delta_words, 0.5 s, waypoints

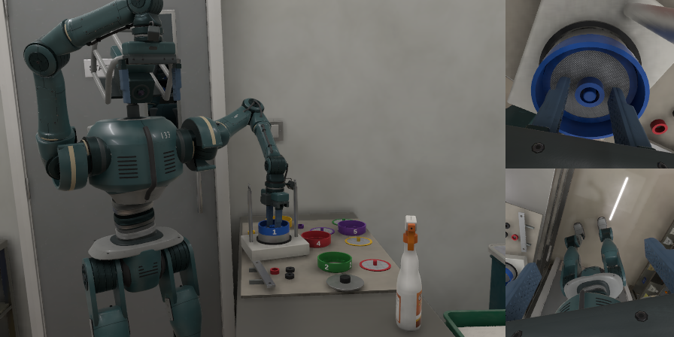R -231 29 1112, 0 100 0, -84 0 -55, 110. L 55 495 1595, -6 100 -4, 50 0 -86, 41. Base. Camera 601, -1 18 98, 100 3 0

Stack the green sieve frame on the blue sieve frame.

R right 0 L right 9 up 33 near 14 cw 4 B500500500
